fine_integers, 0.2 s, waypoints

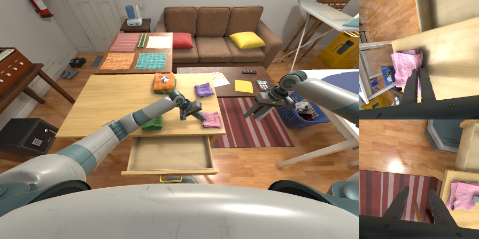R 517 -415 863, -1 18 -98, -1 98 18, 51. L 549 -157 784, 0 -66 -75, 0 75 -66, 8. Base. Head 0 57. Camera 124 -2 1444, 54 0 -84, 0 -100 0
51675,-41546,86295,101,-31209,-2769,5069,54853,-15699,78394,62,29367,-11127,779,0,0,0,10,10008

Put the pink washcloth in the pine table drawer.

51678,-41551,86301,98,-31208,-2787,5069,54754,-15921,80003,57,29574,-10601,492,6,-1,0,8,9983
